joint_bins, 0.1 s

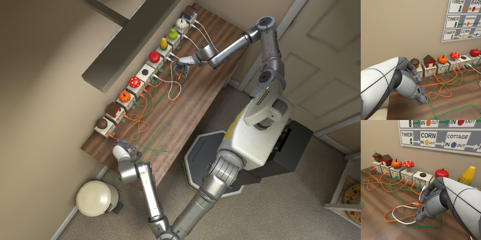R joints 37 72 -65 129 34 -34 83, 532 -174 111, -11 51 -85, 98 19 -1, 0, tips 18 41 121, 20 61 123, 7 49 67, -12 46 60. L joints 0 69 -1 132 69 -55 53, 520 336 202, 0 -54 -84, -100 0 0, 5, tips 17 -36 122, 18 -66 124, 7 -47 80, -11 -44 72. Torso joints 767. Base. Camera 220 455 1513, 11 -27 -96, -84 -54 6

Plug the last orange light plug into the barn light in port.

123 120 134 130 115 111 143 0 128 128 128 128 128 128 128 128 128 128 128 128 128 128 128 128 128 128 128 11 128 128 128 128 128 128 128 128 128 128 128 128 128 128 128 128
